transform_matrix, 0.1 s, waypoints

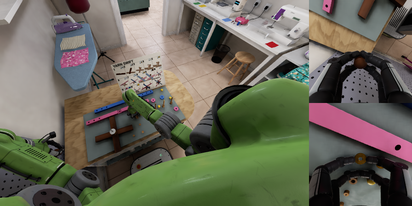R 488 -39 7, 0 0 -100, 39 -92 0, 21, tips 18 -18 130, 18 19 130, -18 4 130, -18 -8 131. L 357 414 193, 0 0 -100, -92 -39 0, 0, tips 19 5 146, 18 -8 145, -18 -13 147, -18 12 146. Base. Camera 94 -26 789, 47 -21 -86, -42 -91 0
right matrix: 0.921 0.390 0.000 0.488 0.390 -0.921 -0.002 -0.039 -0.001 0.002 -1.000 0.007; gripper: 0.021; thumb: 0.018 -0.018 0.130; index: 0.018 0.019 0.130; middle: -0.018 0.004 0.130; ring: -0.018 -0.008 0.131
left matrix: 0.392 -0.920 -0.001 0.357 -0.920 -0.392 -0.002 0.414 0.002 0.001 -1.000 0.193; gripper: 0.000; thumb: 0.019 0.005 0.146; index: 0.018 -0.008 0.145; middle: -0.018 -0.013 0.147; ring: -0.018 0.012 0.146
base: 0.000 0.000 0.000

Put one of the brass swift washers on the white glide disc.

right matrix: 0.922 0.387 0.001 0.479 0.387 -0.922 -0.005 -0.035 -0.001 0.005 -1.000 0.026; gripper: 0.007; thumb: 0.018 -0.014 0.129; index: 0.018 0.014 0.128; middle: -0.018 -0.001 0.127; ring: -0.018 -0.003 0.127
left matrix: 0.392 -0.920 -0.001 0.357 -0.920 -0.392 -0.001 0.414 0.000 0.001 -1.000 0.194; thumb: 0.018 0.001 0.144; index: 0.018 -0.003 0.143; middle: -0.018 -0.003 0.143; ring: -0.018 0.003 0.143
